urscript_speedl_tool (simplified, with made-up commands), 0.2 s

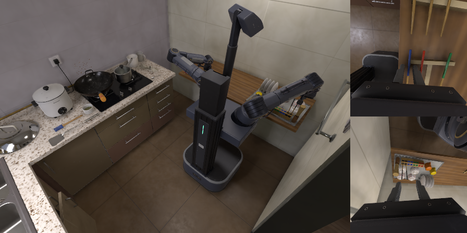R 707 733 849, 27 84 47, -87 0 49, 40. L 253 1021 1433, 0 100 0, 69 0 72, 22. Base. Camera 1782, -2 72 70, 100 3 0

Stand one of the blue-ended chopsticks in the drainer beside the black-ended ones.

right: speedl(in_tool([0.000, 0.000, 0.000, 0.00, 0.00, 0.00]), a=5)
right: rq_move(162)
left: speedl(in_tool([-0.003, -0.002, -0.001, -0.04, -0.02, 0.00]), a=5)
left: rq_move(255)
set_base([0.000, 0.000, 0.00])
